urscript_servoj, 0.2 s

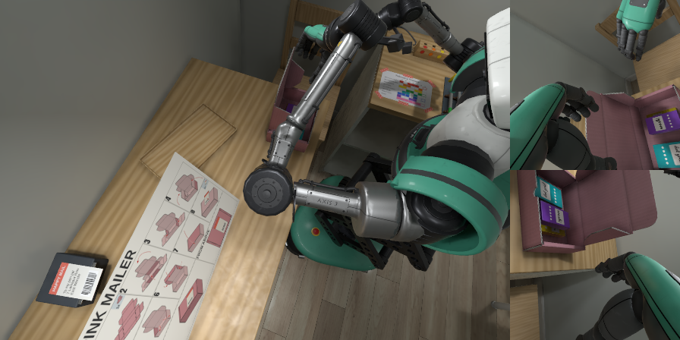R joints 24 56 -6 133 67 -75 -32, 460 -207 969, 42 -15 -89, 39 92 3, 96, tips 15 -13 123, 21 105 124, 4 107 125, -13 107 121, -28 104 103. L joints 89 35 -52 122 69 -96 24, 441 34 1098, 17 15 -97, -67 74 -1, 67, tips 15 -6 125, 21 -87 126, 4 -87 125, -13 -88 122, -27 -86 110. Torso joints 224. Base. Camera 238 504 1570, 23 -29 -93, -75 -66 2
servoj([0.4259, 0.9799, -0.1031, 2.3209, 1.1678, -1.3066, -0.5584]) # right
rq_move(0) # right
set_thumb([0.015, -0.013, 0.123]) # right
set_index([0.021, 0.105, 0.124]) # right
set_middle([0.004, 0.107, 0.125]) # right
set_ring([-0.013, 0.107, 0.121]) # right
set_little([-0.028, 0.104, 0.103]) # right
servoj([1.5482, 0.6095, -0.9128, 2.1219, 1.2040, -1.6669, 0.4177]) # left
rq_move(78) # left
set_thumb([0.015, -0.006, 0.125]) # left
set_index([0.021, -0.087, 0.126]) # left
set_middle([0.004, -0.087, 0.125]) # left
set_ring([-0.013, -0.088, 0.122]) # left
set_little([-0.027, -0.086, 0.110]) # left
set_torso([0.224])
set_base([0.000, 0.000, 0.0000])

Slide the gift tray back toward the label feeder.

servoj([0.4242, 0.9808, -0.1002, 2.3211, 1.1699, -1.3063, -0.5593]) # right
set_thumb([0.016, -0.012, 0.123]) # right
set_index([0.021, 0.105, 0.125]) # right
set_little([-0.028, 0.105, 0.102]) # right
servoj([1.5274, 0.6413, -0.8823, 1.9339, 1.2321, -1.6437, 0.4020]) # left
set_thumb([0.015, -0.005, 0.125]) # left
set_little([-0.027, -0.090, 0.109]) # left
